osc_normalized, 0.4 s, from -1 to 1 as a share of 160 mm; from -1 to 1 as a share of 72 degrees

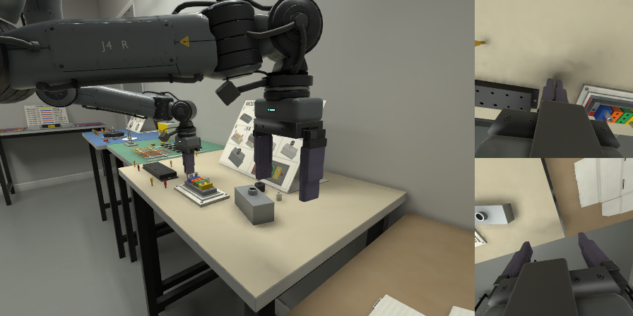R 268 -369 155, 0 0 -100, -14 -99 0, 94. L 360 151 31, 1 0 -100, 0 -100 0, 6. Base. Camera 2 -600 280, 59 77 -25, 79 -61 -2

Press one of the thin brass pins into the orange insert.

[0.000, 0.000, 0.000, 0.000, 0.000, 0.000, -1.00, -0.017, -0.046, 0.209, 0.000, 0.000, 0.000, 1.00, 0.000, 0.000, 0.000]
